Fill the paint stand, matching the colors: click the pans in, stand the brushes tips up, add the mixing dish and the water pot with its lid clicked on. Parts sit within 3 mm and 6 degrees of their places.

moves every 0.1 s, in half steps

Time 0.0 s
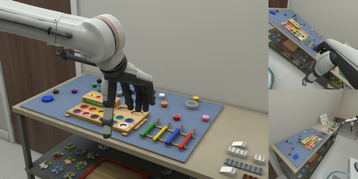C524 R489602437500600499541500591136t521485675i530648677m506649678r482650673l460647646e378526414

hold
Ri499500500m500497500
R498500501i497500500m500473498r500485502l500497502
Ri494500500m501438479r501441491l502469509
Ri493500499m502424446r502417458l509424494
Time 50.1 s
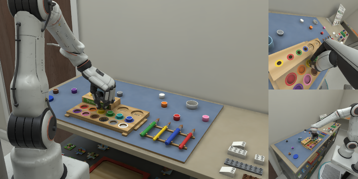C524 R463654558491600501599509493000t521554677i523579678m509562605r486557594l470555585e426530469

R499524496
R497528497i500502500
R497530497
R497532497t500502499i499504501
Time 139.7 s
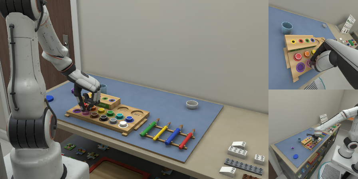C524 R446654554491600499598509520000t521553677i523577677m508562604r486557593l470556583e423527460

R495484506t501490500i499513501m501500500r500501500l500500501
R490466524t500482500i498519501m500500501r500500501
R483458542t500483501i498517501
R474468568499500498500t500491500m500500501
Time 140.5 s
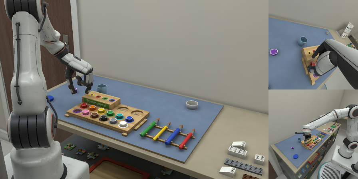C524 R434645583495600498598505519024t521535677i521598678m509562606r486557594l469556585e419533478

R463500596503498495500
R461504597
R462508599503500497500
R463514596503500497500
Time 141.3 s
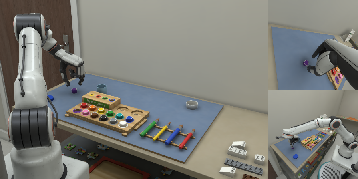C524 R420651620501600499598500520024t521535677i521598678m509562606r486557594l469556585e409557511

R496514514
R499508504
R502504499
hold
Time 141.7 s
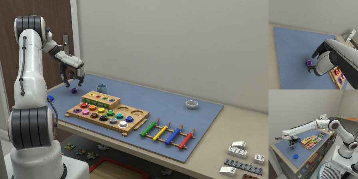C524 R420653621501600499598500520024t521535677i521598678m509562606r486557594l469556585e409560513

hold
hold
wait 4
R501502498
R501510498
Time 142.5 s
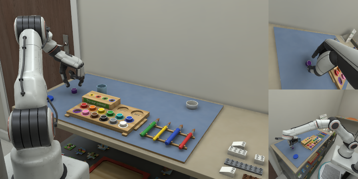C524 R420653621500600500598500520024t521535677i521598678m509562606r486557594l469556585e409560513

R501518496501500502500
R501522496
R501520498
R499516498t500504500i500496500
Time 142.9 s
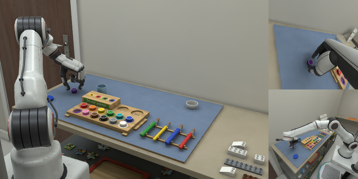C524 R420658621500600500598500520024t521535677i521598678m509562606r486557594l469556585e409561514

R501510498t500506500i500493500
R501504498t500506500
R501500498t500505500i500493500
Rt500505500i501493500
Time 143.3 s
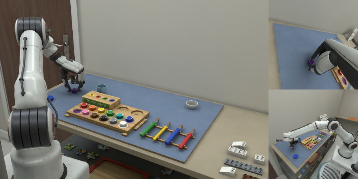C524 R420660621500600500598500520014t521541677i522591679m509562605r486557594l469556585e409561514

Rt500500499i500496500
Rt500505498i501494498m500500499r500500499l501500499
Rt501510497i502489496m500499495r500500496l501500496
Rt501515496i502486495
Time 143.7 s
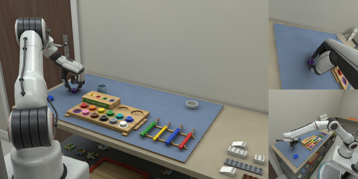C524 R420660621500600500598500520012t521541676i522588678m509562604r486557592l470556583e409561514

Rm500500495r500500496l501501496
R501492496i501488496m500500495r500500496l501501496
R502484493r500501496
R504470484m500500496r500501496l500501497
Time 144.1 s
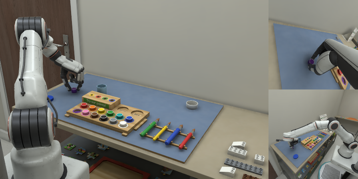C524 R420659621500600500598500520011t522542676i522588678m509562597r486557587l470557578e409560514

R508462469m500500496r500501496l500501497
R513454444
R519454422m500500496r500501497l500501497
R523458408
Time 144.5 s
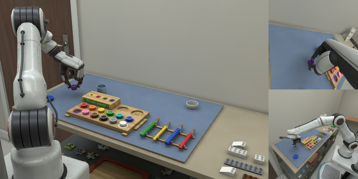C524 R422650610499600501598500520011t522542676i522588678m510562593r486558582l469558575e411549503

R524470403m500501497r499502498l500501498
R525478399
R525484401m500502498r499502498
R525490399
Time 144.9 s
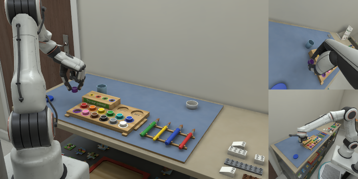C524 R427645589499600501598500520012t522542676i522588678m510564590r485560580l469559573e415536485

R524496397
R523504400
R523514406
R520522425
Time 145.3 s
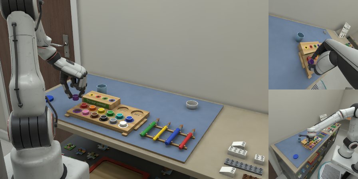C524 R432646568499600501598500520012t522542676i522588678m510564589r485560580l469559572e419529468

R514528448
R508526471
R504520486
R501512496
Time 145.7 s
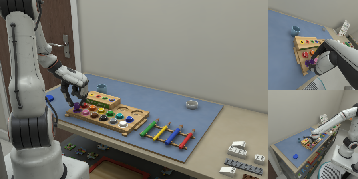C524 R434652560499600501598500520012t521542676i522588678m510564589r485560580l469559572e420529465

hold
hold
hold
R502504499
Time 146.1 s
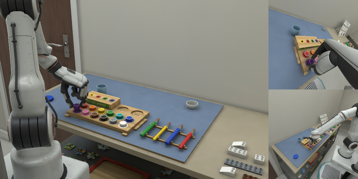C524 R434653560500600500598500520012t521542676i522588678m510564589r485560580l469559572e419529466

R502510499
R501510498
R499508498
R499506498
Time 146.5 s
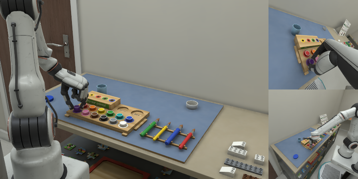C524 R434655560500600500598500520012t521542676i522588678m510564589r485560580l469559572e419529467

R502506499
R502504499
R501502498t501510498i501490498
R501502498t500503499i500497499
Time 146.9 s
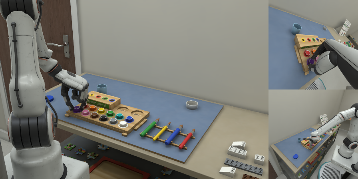C524 R434656560500600500598500520013t522542676i522588678m510564589r485560580l469559572e419529468

Rt500499500i500501500
Rt500498500
R501500498t500498500i500501500
Rt500498500i500502500
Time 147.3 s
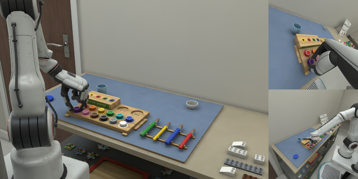C524 R434657560500600500598500520016t521540676i522590678m510564589r485560580l469559572e419529468

Rt500498500i500503500
R501496498t500499500i500502500
R501490498t500501500
R501482498t500499500i499503500m500501504r500497504l500500504
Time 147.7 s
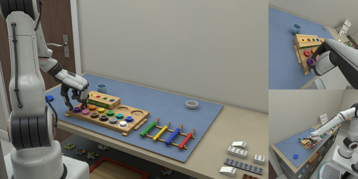C524 R434655560500600500598500520018t521539676i522592678m510564589r485560580l469559573e419529468

R504480499501500502500m499498509r501498509l500499505
R506482498500500506500t500502501i500496500m499497516r501498513l501496511
R508486498497500511500t500504501l501497509
R508488500498500513500t500505500i500494500l501498506
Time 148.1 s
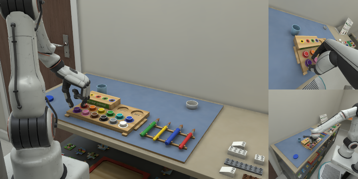C524 R435652560494600499598506520013t521541677i522590678m509561605r486557593l469555584e420528464

R504492501t500506500i500494500r499500501
Rt500505500i501494500
Rt500505500i501493500
R501502498t500505500i501494500
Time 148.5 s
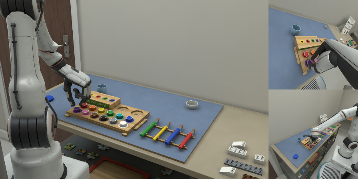C524 R435651560492600499598508520003t521547677i523583679m509562606r486557594l470555585e421528464

Rt500505500i500495500
R501502498t500505500
R500504500t500503499i500496499
R500508500t500503500i500499500
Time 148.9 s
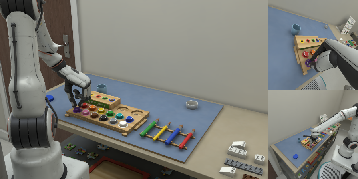C524 R435652560492600499598508520000t522553676i523578678m509562606r486557594l470555585e421528464

R501512498
R501514498i500501500
R501516498
R501524498
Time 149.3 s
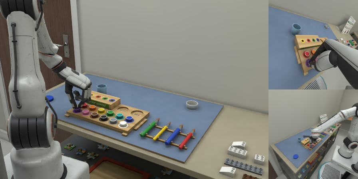C524 R435654560492600499598508520000t521553677i523577678m509562606r486557594l470555585e421529465

R501528496t500501499i500502500
R499530496
R499532496t500502499
hold
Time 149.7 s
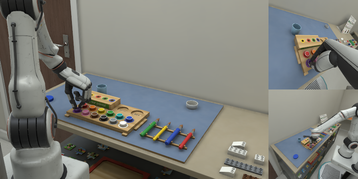C524 R435654560491600500598508520000t521552677i523578677m509562606r486557594l470555585e421529466

Rt501508498i501497499m500500498r500500498l501501498
Rm500500496r500501496l501501497
R499526496t501507498r500500497
R499500496t501504499i500499500
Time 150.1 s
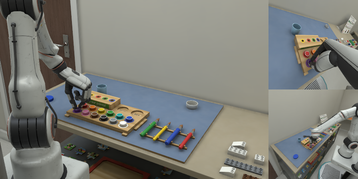C524 R435654560491600499598509520000t521553676i523578677m509562602r486557590l470556582e421529466

R499470496t500498500i499505501m500500502r500500502l500499501
R499448498t500492501i498509501m500500503r500500503l500500502
R499444498500500500500t500491501m500500503r500500503l500500502
R501468498
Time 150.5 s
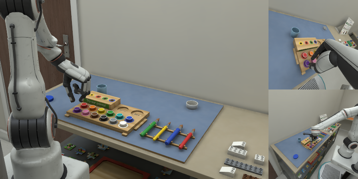C524 R435646560492600499598508520004t521548677i522585678m509562605r486557593l470556584e421528460

R502490499
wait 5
R502500499
hold
hold
hold
Rt500498501i500504501m500500501
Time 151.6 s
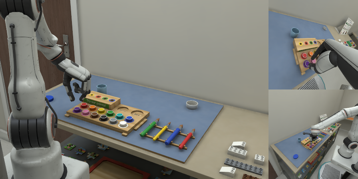C524 R435645560492600499598508520007t522546677i522586678m509562606r486557594l469556584e421528460

Rt499485503i499519504m499501513
Rt499464503i504538504m498520548
Rt500450499i509548499m498551565
Rt501455495i508534496m499579551
